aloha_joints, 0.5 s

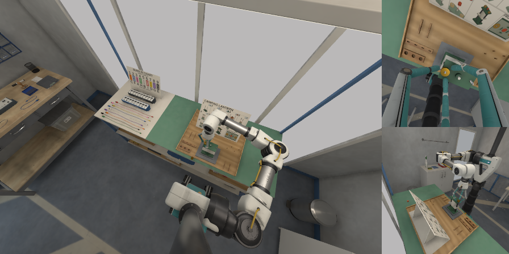R joints 86 17 -88 99 -94 91 -1, 415 72 206, 0 0 -100, -11 -99 0, 35, tips 0 -24 199, 21 12 200, -20 12 200. Torso joints 487. Base. Camera 37 22 1134, 43 20 -88, 42 -91 0
[1.507, 0.292, -1.543, 1.728, -1.632, 1.592, -0.022, 0.20, 0.000, -0.024, 0.199, 0.021, 0.012, 0.200, -0.020, 0.012, 0.200, 0.487, 0.000, 0.000, 0.000]

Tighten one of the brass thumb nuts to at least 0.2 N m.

[1.523, 0.288, -1.560, 1.727, -1.621, 1.579, -1.228, 0.20, 0.000, -0.024, 0.199, 0.020, 0.012, 0.200, -0.020, 0.012, 0.200, 0.487, 0.000, 0.000, 0.000]
